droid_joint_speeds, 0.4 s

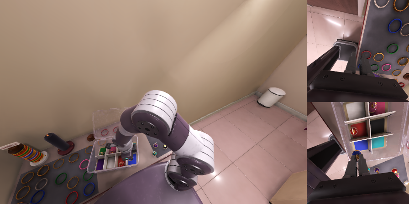R joints -42 0 35 119 -1 26 150, 260 -8 976, 0 -1 -100, 95 -30 0, 11. L joints 60 2 22 132 0 24 -150, 181 399 990, -1 -1 -100, 100 0 -1, 16. Torso joints 735. Base. Camera 14 -35 1615, 64 -32 -70, -44 -90 0

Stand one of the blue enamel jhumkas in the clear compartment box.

[0.00, 0.27, 0.23, -0.10, 0.01, -0.41, 0.00, 1.00, 0.00, 0.00, 0.00, 0.00, 0.00, 0.00, 0.00, 0.83, 0.000, 0.000, 0.000, 0.000]
